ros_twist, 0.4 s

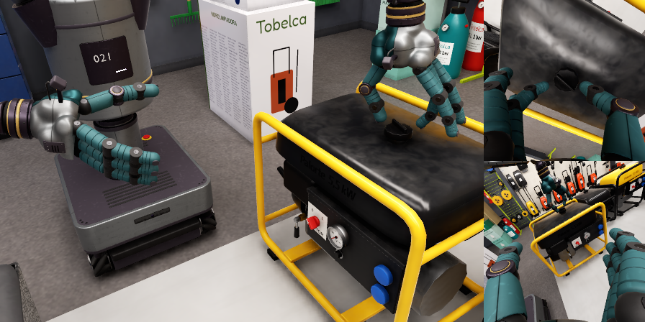R 717 -38 787, 29 93 -23, 86 -36 -36, 202, tips 0 -119 232, 37 116 235, 0 116 235, -37 116 235. L 900 567 715, 9 6 -99, -90 -42 -10, 74, tips 0 52 231, 37 -129 230, 0 -50 235, -37 -129 230. Camera 1542 -218 1195, -76 38 -53, 48 88 -6

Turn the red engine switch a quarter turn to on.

right_twist: {linear: {x: 0.027, y: 0.044, z: -0.043}, angular: {x: -0.16, y: 0.05, z: -0.11}}
right_gripper: {position: 0.202}
right_thumb: {thumb_x: 0.000, thumb_y: 0.000, thumb_z: 0.000}
right_index: {index_x: 0.000, index_y: 0.000, index_z: 0.000}
right_middle: {middle_x: 0.000, middle_y: 0.000, middle_z: 0.000}
right_ring: {ring_x: 0.000, ring_y: 0.000, ring_z: 0.000}
left_twist: {linear: {x: -0.074, y: -0.009, z: 0.062}, angular: {x: -0.04, y: -0.10, z: 0.10}}
left_gripper: {position: 0.085}
left_thumb: {thumb_x: 0.000, thumb_y: 0.001, thumb_z: 0.001}
left_index: {index_x: 0.000, index_y: -0.050, index_z: -0.038}
left_middle: {middle_x: 0.000, middle_y: 0.004, middle_z: 0.001}
left_ring: {ring_x: 0.000, ring_y: -0.048, ring_z: -0.035}
